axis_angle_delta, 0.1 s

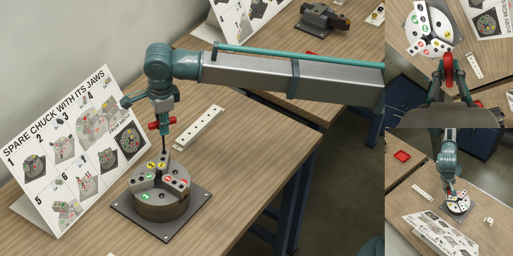R 536 -701 231, 0 0 -100, -52 -86 0, 14. Base. Camera 1376 56 1390, -55 -43 -72, -61 79 -1

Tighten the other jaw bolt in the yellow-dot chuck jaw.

position: 0.0 0.0 -0.1; rotation: 0.00 0.00 -1.00 13.5; gripper: 0.0
